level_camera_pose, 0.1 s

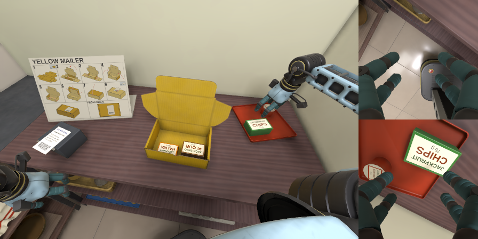R 382 445 476, -4 98 20, -85 8 -52, 69, tips 18 -42 131, 19 42 131, -19 43 131, -19 -42 131. L -377 474 140, -9 98 19, 91 0 41, 53, tips 19 35 131, 19 -34 131, -19 -34 131, -19 34 131. Base. Camera 575, 0 74 68, 100 0 0
R595611369496598520415508448069t500500500i500500500m500500500r500500500 L406619285491598519591500541053t500500500i500500500m500500500r500500500 B500500500

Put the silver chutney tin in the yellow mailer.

R608612383504596527408514463069t500499500i500501500r500499500
